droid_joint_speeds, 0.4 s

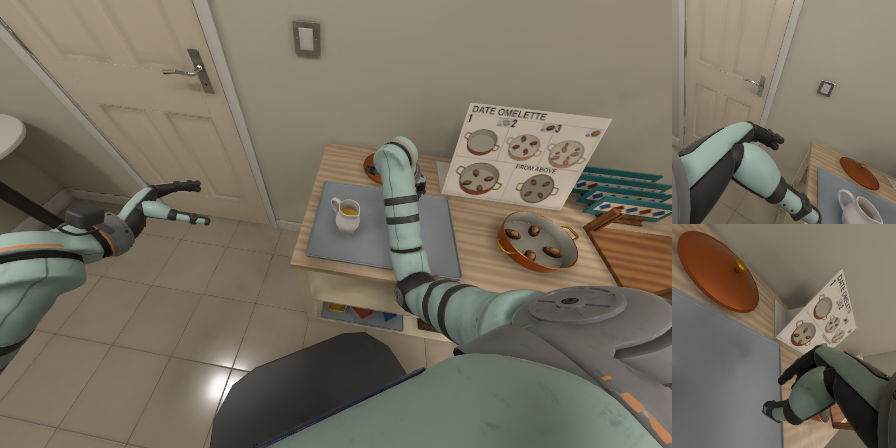R joints 30 5 15 106 20 -155 98, 435 -392 129, -26 -10 -96, 34 -94 1, 16, tips 13 19 105, 13 59 106, 5 36 62. L joints 27 52 -18 134 63 -61 110, 452 108 286, 13 -89 -45, -99 -16 3, 81, tips 13 10 103, 18 -89 104, 3 -89 105. Torso joints 268. Base. Camera 116 -26 605, 54 -22 -81, -34 -94 3

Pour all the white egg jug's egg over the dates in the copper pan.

[0.18, -0.15, -0.50, -0.31, -0.02, -0.13, -0.07, 0.81, 0.000, 0.000, 0.000, 0.000, 0.000, 0.000, 0.000, 0.000, 0.000, 0.00, 0.00, 0.00, 0.00, 0.00, 0.00, 0.00, 0.00, 0.000, 0.000, 0.000, 0.000, 0.000, 0.000, 0.000, 0.000, 0.000, 0.000, 0.000, 0.000, 0.000]
